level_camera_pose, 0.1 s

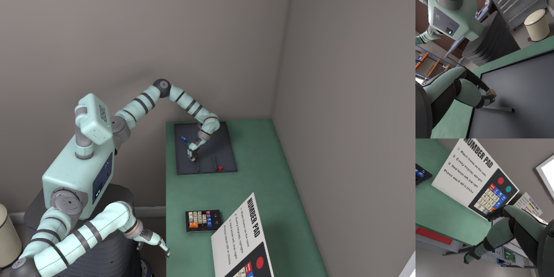R -151 1107 751, 0 100 0, 98 0 -21, 81, tips 13 -10 103, 18 89 104, 3 90 105. L -37 1290 1419, -5 100 -5, 71 7 70, 4, tips 13 -27 104, 13 -51 106, 5 -37 57. Camera 1331, 2 63 77, 100 -3 0
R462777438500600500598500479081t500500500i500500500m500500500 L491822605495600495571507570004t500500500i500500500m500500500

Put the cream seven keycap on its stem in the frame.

L494822594492599490562512577000t501492498i501508498m500500498
